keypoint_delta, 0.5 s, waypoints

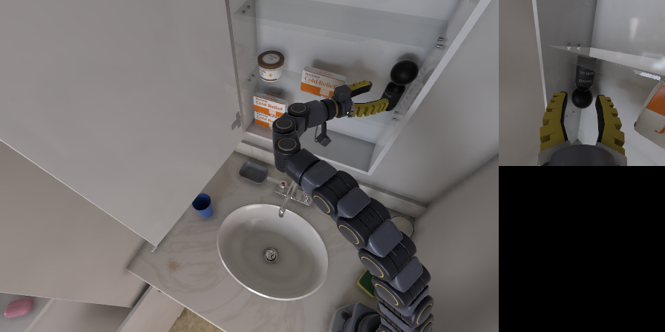R 240 376 414, 95 1 33, -33 0 95, 43. Camera 616, -6 84 54, 100 7 0

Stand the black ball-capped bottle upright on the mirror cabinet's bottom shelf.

R553500536499499487511499481
